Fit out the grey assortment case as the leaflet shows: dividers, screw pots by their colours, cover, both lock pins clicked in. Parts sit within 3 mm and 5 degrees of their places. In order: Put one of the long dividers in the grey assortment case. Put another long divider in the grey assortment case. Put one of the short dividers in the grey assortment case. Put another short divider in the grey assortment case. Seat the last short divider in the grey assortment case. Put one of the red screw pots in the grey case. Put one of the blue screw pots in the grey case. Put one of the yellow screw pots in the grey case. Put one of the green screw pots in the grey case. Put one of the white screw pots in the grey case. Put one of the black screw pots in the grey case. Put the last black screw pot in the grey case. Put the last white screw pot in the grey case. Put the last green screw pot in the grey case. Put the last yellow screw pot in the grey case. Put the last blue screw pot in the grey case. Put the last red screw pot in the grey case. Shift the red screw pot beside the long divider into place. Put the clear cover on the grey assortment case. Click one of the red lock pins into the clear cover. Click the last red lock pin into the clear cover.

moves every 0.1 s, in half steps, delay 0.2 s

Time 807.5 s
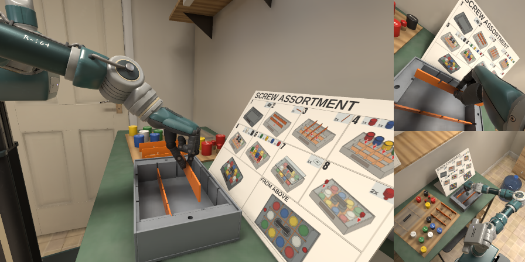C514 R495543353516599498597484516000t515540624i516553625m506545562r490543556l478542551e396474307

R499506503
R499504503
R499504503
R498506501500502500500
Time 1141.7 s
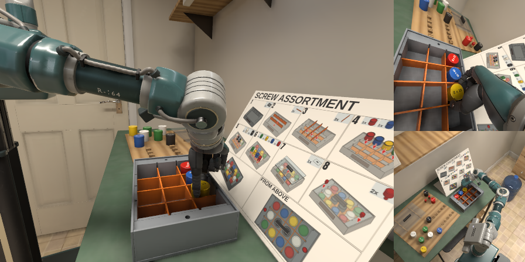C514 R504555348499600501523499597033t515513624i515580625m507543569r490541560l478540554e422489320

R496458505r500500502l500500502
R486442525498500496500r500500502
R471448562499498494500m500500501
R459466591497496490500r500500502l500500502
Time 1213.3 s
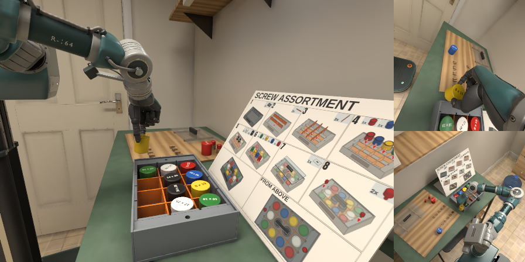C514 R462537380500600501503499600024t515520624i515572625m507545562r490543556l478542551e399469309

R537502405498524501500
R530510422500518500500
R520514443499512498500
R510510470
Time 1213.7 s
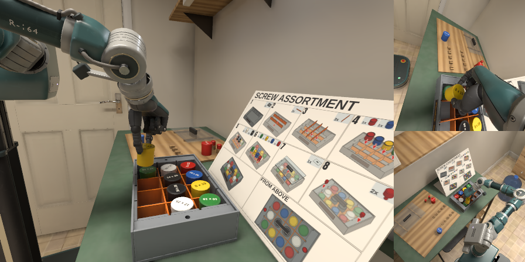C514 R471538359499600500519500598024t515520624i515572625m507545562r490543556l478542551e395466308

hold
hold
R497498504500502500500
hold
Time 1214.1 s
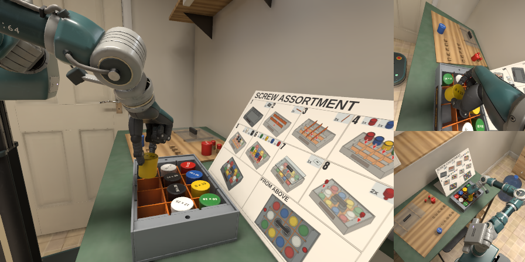C514 R473540353500600500523500597024t515520624i515572625m507545562r490543556l478542551e395466308

R496498502500500500500
R496500502
R499510503
R499524503502500499500
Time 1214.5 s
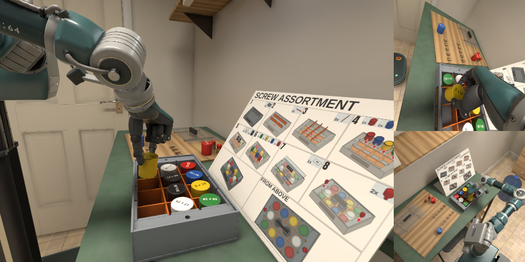C514 R473540353500600500523500597024t515520624i515572625m507545562r490543556l478542551e395466308

R499540503
R496548502
R496546502
R496540502
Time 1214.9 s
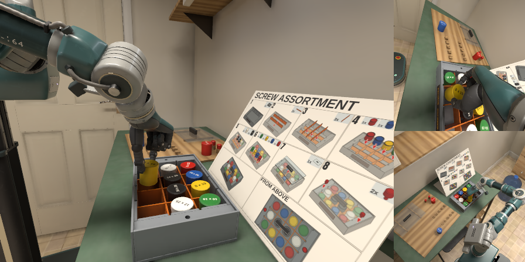C514 R473547353500600501523499597024t515520624i515572625m507545562r490543556l478542551e398468308

R496530502
R498520501
R498510501
hold
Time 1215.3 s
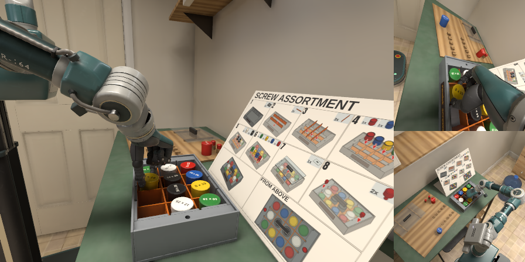C514 R473554353500600501523499597024t515520624i515572625m507545562r490543556l478542551e400470309

hold
Rt501509499i501491499
Rt500503500i500497500
Rt500499500i500501500
Rt500499500i500501500
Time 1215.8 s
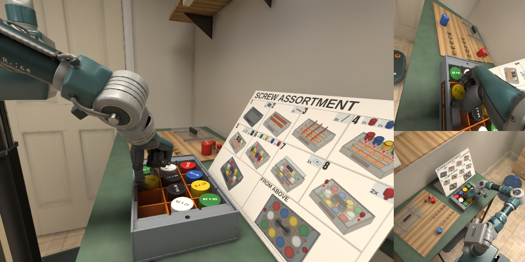C514 R473555353500600501523499597024t515520624i515573626m507545562r490543556l478542551e400470309

Rt500498500i500502500
Rt500498500i500503500
Rt500498500
Ri500503500
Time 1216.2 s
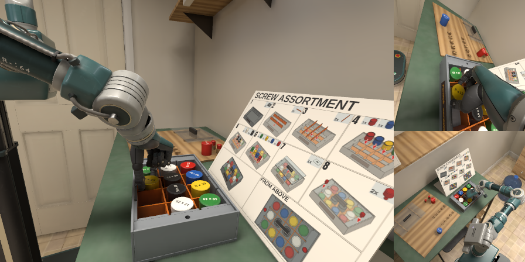C514 R473555353500600501523499597028t515517624i515574626m507545562r490543556l478542551e400470309

Rt500500499i500501500
Rt501500500i500501500m500499505r500499502l500500502
R496494502m500499506r500498506l500499504
R496472505t500500501m500500506r500498504
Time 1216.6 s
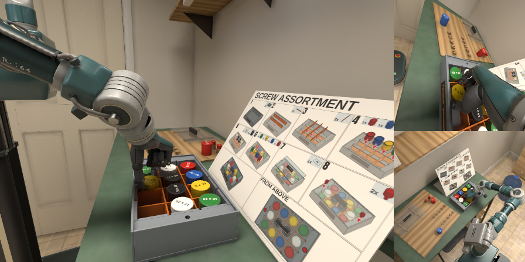C514 R473555353500600501523499597030t515516624i515577626m507545562r490543556l478542551e400470309

R495448512m500500506r500498506l501498505
R482444545500496500500m500500505r500499505
R469454581500492500500m500499505r500499505
R460474603500490500500r500500502l500500502
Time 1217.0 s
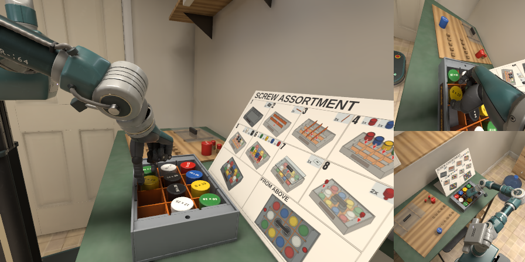C514 R473548355500600501523499597030t515516625i515578626m507544571r490541562l478540556e397468308

R459488609500490500500r500500501
R458498611500490500500
R458500611500490500500
R458500611500490500500
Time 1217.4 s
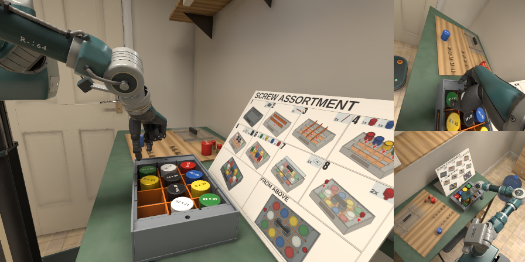C514 R465543376500600501516499599029t515516625i515578626m507543574r490540565l478540559e400469309

R457498609500490500500
R457498609500490500500
R457498609500490500500
R458500611500490500500
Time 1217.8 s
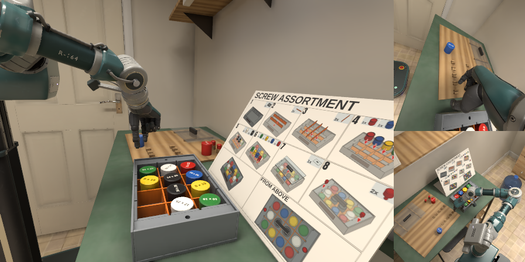C514 R456543398500600501509499600029t515516625i515578626m507543574r490540566l478540559e409477312

R458498611499490498500
R458498611499490498500e571570556
R459500609500492500500
R459504609500490500500
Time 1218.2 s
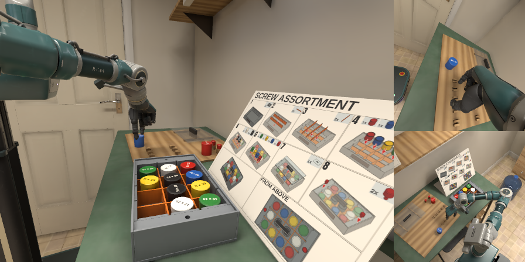C514 R448543421500600500502500600029t515516625i515578626m507543574r490540566l478540559e423493322

R459512604502490499500
R467526580
R478536549499496498500l501499501
R489526522
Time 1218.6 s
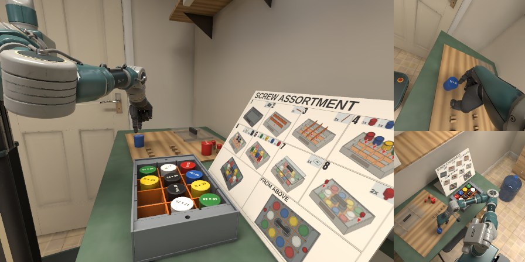C514 R440545443499600501495499600029t515516625i515578626m507543574r490540566l478540559e436506339

hold
hold
hold
hold
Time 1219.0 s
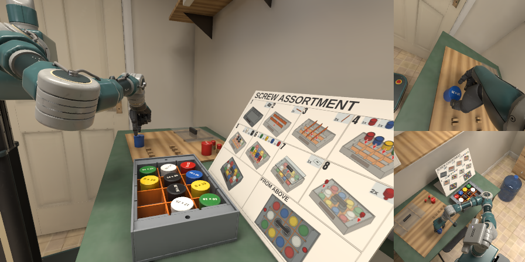C514 R438549447500600500494500600029t515516625i515578626m507543574r490540566l479539560e437509342

R503510501t500498500i500502500
R504520500t500496500i500503500
R503526501
R500524500
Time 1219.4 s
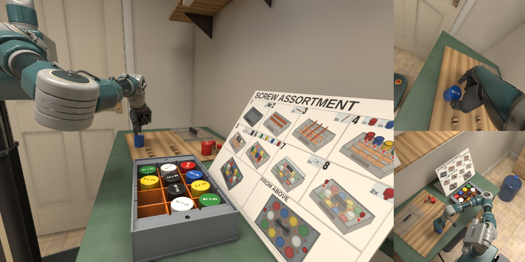C514 R439551447500600500494500600031t515515625i515579626m507543574r490540566l479539560e437509341

hold
R496506500
R496500502
hold
